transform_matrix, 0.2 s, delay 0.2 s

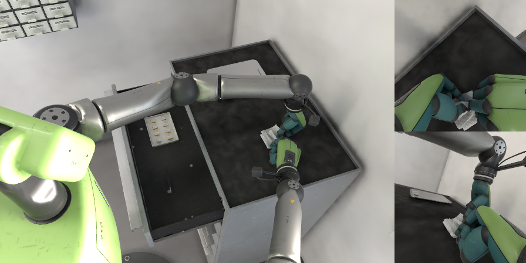R 645 177 174, 6 65 -76, 57 60 56, 0, tips 21 44 80, 17 49 125, 6 43 74, -10 40 66, -22 38 60. L 685 201 182, -52 0 -86, -86 -1 52, 0, tips 15 -39 123, 17 -53 124, 6 -45 63, -10 -43 56, -22 -42 51. Camera 230 -289 1049, 18 56 -81, 95 -30 0
right matrix: -0.817 0.573 0.063 0.645 0.468 0.597 0.652 0.177 0.336 0.562 -0.756 0.174; gripper: 0.000; thumb: 0.021 0.044 0.080; index: 0.017 0.049 0.125; middle: 0.006 0.043 0.074; ring: -0.010 0.040 0.066; little: -0.022 0.038 0.060
left matrix: 0.007 -0.856 -0.517 0.685 -1.000 -0.009 0.000 0.201 -0.004 0.517 -0.856 0.182; gripper: 0.000; thumb: 0.015 -0.039 0.123; index: 0.017 -0.053 0.124; middle: 0.006 -0.045 0.063; ring: -0.010 -0.043 0.056; little: -0.022 -0.042 0.051

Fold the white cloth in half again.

right matrix: -0.817 0.573 0.063 0.645 0.469 0.597 0.651 0.177 0.335 0.561 -0.757 0.173; thumb: 0.022 0.045 0.081; index: 0.018 0.045 0.124
left matrix: 0.011 -0.943 -0.333 0.703 -1.000 -0.010 -0.003 0.204 0.000 0.333 -0.943 0.186; gripper: 0.012; thumb: 0.015 -0.028 0.124; index: 0.015 -0.065 0.125; middle: 0.006 -0.044 0.070; ring: -0.010 -0.041 0.062; little: -0.021 -0.040 0.056
